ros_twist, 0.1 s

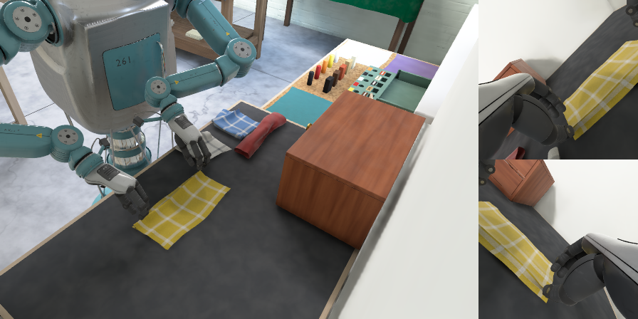R 445 -272 45, 38 5 -92, 91 15 38, 24, tips 15 27 124, 21 66 125, 4 66 125. L 433 -59 48, 33 -1 -94, -94 5 -33, 25, tips 15 -27 125, 21 -66 125, 4 -66 125. Base. Camera 925 -550 687, -43 61 -67, 78 62 6

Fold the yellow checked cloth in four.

right_twist: {linear: {x: 0.011, y: 0.038, z: 0.029}, angular: {x: -0.13, y: 0.22, z: 0.53}}
right_gripper: {position: 0.024}
right_thumb: {thumb_x: 0.000, thumb_y: 0.000, thumb_z: 0.000}
right_index: {index_x: 0.000, index_y: 0.000, index_z: 0.000}
right_middle: {middle_x: 0.000, middle_y: 0.000, middle_z: 0.000}
left_twist: {linear: {x: 0.029, y: -0.001, z: 0.040}, angular: {x: 0.09, y: 0.22, z: -0.53}}
left_gripper: {position: 0.025}
left_thumb: {thumb_x: 0.000, thumb_y: 0.000, thumb_z: 0.000}
left_index: {index_x: 0.000, index_y: 0.000, index_z: 0.000}
left_middle: {middle_x: 0.000, middle_y: 0.000, middle_z: 0.000}
cmd_vel: {linear: {x: 0.000, y: 0.000}, angular: {z: 0.00}}
